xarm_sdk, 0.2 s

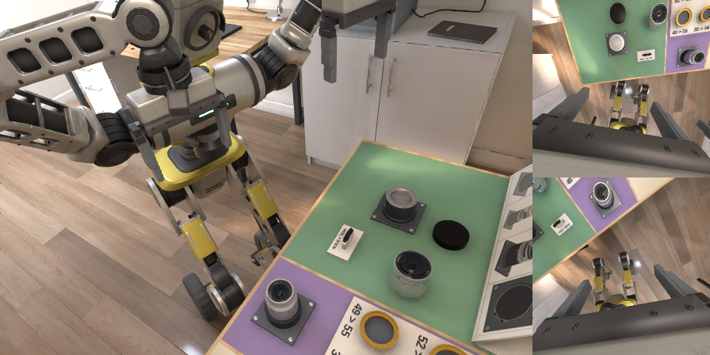R 315 -133 1056, 0 0 -100, 0 -100 0, 110. L 370 165 1119, 0 0 -100, 0 -100 0, 107. Base. Camera 751 -255 1376, -65 37 -66, 58 81 -12
right.set_servo_cartesian([315.0, -133.2, 1056.0, -180.0, 0.0, 0.0])
right.set_gripper_position(850)
left.set_servo_cartesian([369.6, 165.1, 1118.8, 180.0, -0.2, 0.0])
left.set_gripper_position(829)
base.move(0.0, 0.0, 0.0)

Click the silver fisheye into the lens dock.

right.set_servo_cartesian([315.0, -165.3, 1055.6, -179.9, 0.0, 0.0])
left.set_servo_cartesian([395.9, 152.8, 1099.1, 180.0, -0.1, 0.0])
left.set_gripper_position(743)
base.move(0.1, 0.1, 0.0)
